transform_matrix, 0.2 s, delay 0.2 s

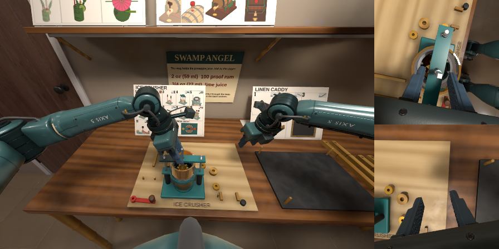R 496 -229 172, 30 8 -95, 25 -97 -1, 44. L 407 32 203, 0 -34 -94, -100 0 0, 38. Base. Camera 116 1 550, 80 2 -61, 2 -100 0
right matrix: 0.920 0.250 0.301 0.496 0.235 -0.968 0.084 -0.229 0.312 -0.007 -0.950 0.172; gripper: 0.044
left matrix: -0.003 -1.000 0.000 0.407 -0.939 0.003 -0.343 0.032 0.343 -0.001 -0.939 0.203; gripper: 0.038
base: 0.000 0.000 0.000

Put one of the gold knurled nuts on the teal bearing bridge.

right matrix: 0.954 0.249 0.167 0.494 0.245 -0.968 0.050 -0.152 0.174 -0.006 -0.985 0.120
left matrix: 0.087 -0.996 0.025 0.410 -0.935 -0.090 -0.342 0.086 0.343 0.006 -0.939 0.223
